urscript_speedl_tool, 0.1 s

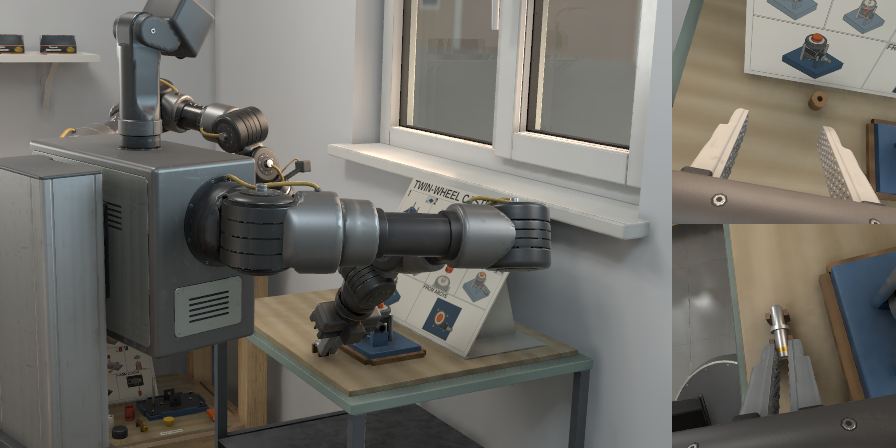R 0 596 1720, -31 77 56, 88 0 48, 9. L -30 463 1986, 59 76 27, 42 0 -91, 60. Base. Camera 631, 0 21 98, 100 -2 0

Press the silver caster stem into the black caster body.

speedl(in_tool([0.052, 0.037, -0.136, 0.00, 0.00, 0.00]), a=5) # right
rq_move(255) # right
speedl(in_tool([0.000, 0.000, 0.000, 0.00, 0.00, 0.00]), a=5) # left
rq_move(117) # left
set_base([0.000, 0.000, 0.00])
